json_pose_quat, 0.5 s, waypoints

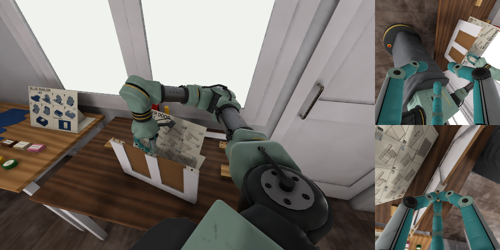R 438 -247 276, 0 0 -100, -31 95 0, 3, tips 0 -8 146, 9 5 146, -9 5 146. L 387 263 471, 0 -57 -82, 88 -38 27, 46, tips 0 31 146, 27 -15 146, -27 -16 146. Base. Head -48 38. Camera 83 -64 687, 52 -59 -62, -74 -67 0
{"right": {"position": [0.438, -0.247, 0.276], "rotation": [0.000, -0.156, 0.988, 0.000], "gripper": 0.003, "thumb": [0.000, -0.008, 0.146], "index": [0.009, 0.005, 0.146], "middle": [-0.009, 0.005, 0.146]}, "left": {"position": [0.387, 0.263, 0.471], "rotation": [0.260, 0.817, 0.492, -0.153], "gripper": 0.046, "thumb": [0.000, 0.031, 0.146], "index": [0.027, -0.015, 0.146], "middle": [-0.027, -0.016, 0.146]}, "base": [0.000, 0.000, 0.000], "head": [-0.840, 0.664]}

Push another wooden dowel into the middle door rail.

{"right": {"position": [0.438, -0.247, 0.268], "gripper": 0.000, "thumb": [0.000, -0.003, 0.143], "index": [0.001, 0.002, 0.142], "middle": [-0.001, 0.002, 0.142]}, "left": {"rotation": [0.259, 0.817, 0.492, -0.153], "thumb": [0.000, 0.032, 0.146], "middle": [-0.027, -0.015, 0.146]}, "head": [-0.837, 0.664]}
